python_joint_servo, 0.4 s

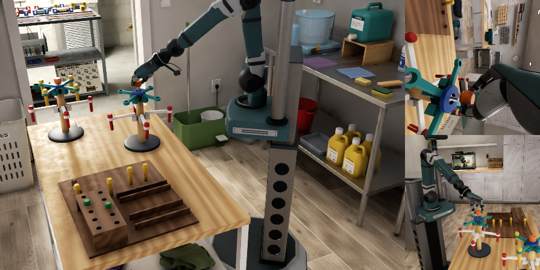R joints -9 -1 131 -4 -55, 552 62 309, 52 -41 -75, 64 77 2, 17, tips 16 24 124, 15 67 125, 7 44 63. Torso joints 668. Base. Camera -40 1785 978, 15 -88 -46, -98 -17 0
arm.servo_j([-0.164, -0.025, 2.295, -0.078, -0.957])
arm.gripper.move(0.017)
arm.move_thumb(0.016, 0.024, 0.124)
arm.move_index(0.015, 0.067, 0.125)
arm.move_middle(0.007, 0.044, 0.063)
torso.move(0.668)
base.move(0.000, 0.000, 0.000)

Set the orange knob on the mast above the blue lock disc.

arm.servo_j([-0.153, -0.017, 2.301, -0.088, -0.965])
arm.gripper.move(0.002)
arm.move_thumb(0.016, 0.031, 0.123)
arm.move_index(0.016, 0.060, 0.123)
arm.move_middle(0.007, 0.045, 0.063)
